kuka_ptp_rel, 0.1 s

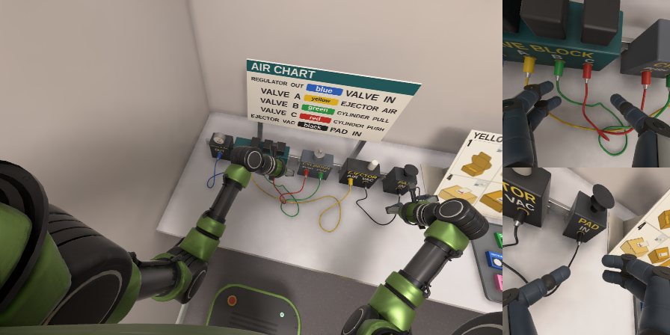R joints 31 2 111 29 -100 34, 540 -420 116, 65 -28 -70, 19 -84 51, 40, tips 0 -29 129, 12 28 131, -12 28 130. L joints -14 5 102 38 -73 96, 573 38 79, 43 -6 -90, 1 -100 7, 76, tips 0 44 144, 12 -55 146, -12 -44 145. Torso joints 697. Base. Camera 101 15 839, 52 13 -84, 24 -97 0

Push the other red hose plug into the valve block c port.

R: GRIP(39.9)
L: PTP_REL {A1 0.99, A2 -3.94, A3 3.54, A4 2.72, A5 0.56, A6 -4.82}
L: GRIP(71.7)
L: SET_index({index_x 0.0, index_y 3.3, index_z 0.0})
